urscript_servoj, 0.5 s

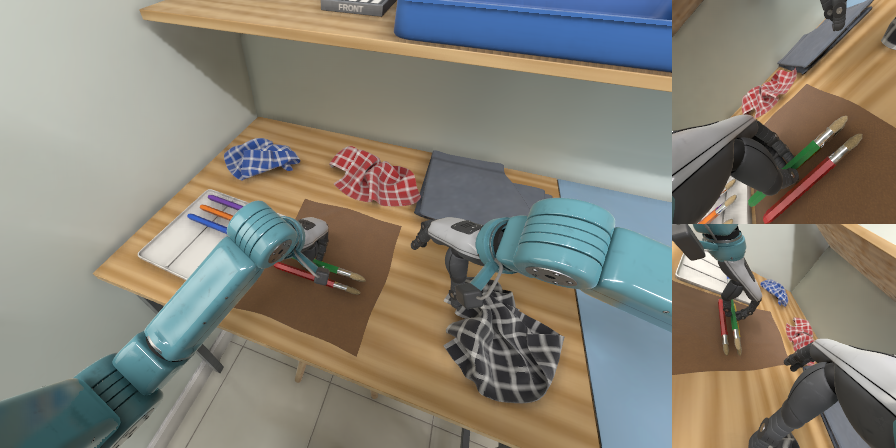R joints 64 44 -67 128 42 -77 49, 450 -110 902, 0 0 -100, 88 47 0, 96, tips 15 -12 123, 21 106 124, 4 106 125. L joints 28 14 -32 114 9 -87 23, 491 106 823, 0 0 -100, -97 23 0, 8, tips 15 -35 124, 21 -58 125, 4 -59 125. Torso joints 272. Base. Head 9 49. Camera 160 12 1324, 65 10 -75, 15 -99 0
servoj([1.1212, 0.7758, -1.1671, 2.2409, 0.7248, -1.3526, 0.8521]) # right
rq_move(0) # right
set_thumb([0.015, -0.012, 0.123]) # right
set_index([0.021, 0.106, 0.124]) # right
set_middle([0.004, 0.106, 0.125]) # right
servoj([0.4824, 0.2507, -0.5502, 1.9907, 0.1565, -1.5204, 0.4061]) # left
rq_move(233) # left
set_thumb([0.015, -0.035, 0.124]) # left
set_index([0.021, -0.058, 0.125]) # left
set_middle([0.004, -0.059, 0.125]) # left
set_torso([0.272])
set_base([0.000, 0.000, 0.0000])
set_head([0.1513, 0.8513])

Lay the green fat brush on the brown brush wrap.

servoj([0.4744, 0.2507, -0.5524, 1.9752, 0.1525, -1.4968, 0.4057]) # left
rq_move(255) # left
set_thumb([0.017, -0.051, 0.118]) # left
set_index([0.020, -0.045, 0.120]) # left
set_middle([0.005, -0.052, 0.122]) # left
set_base([0.000, 0.000, 0.0001])
